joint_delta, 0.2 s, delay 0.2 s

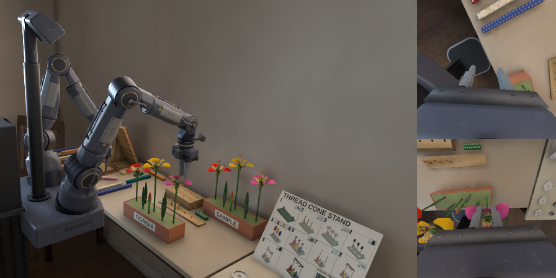R joints 1 18 -11 96 -19 64 -6, 444 -329 289, 0 0 -100, 5 -100 0, 19. L joints -37 24 -17 133 -22 34 100, 302 119 182, 0 0 -100, 86 -50 -1, 50. Torso joints 577. Base. Camera -552 -1445 925, 68 67 -30, 72 -69 8

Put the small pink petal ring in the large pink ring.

R510495501514517485491515 B500500500
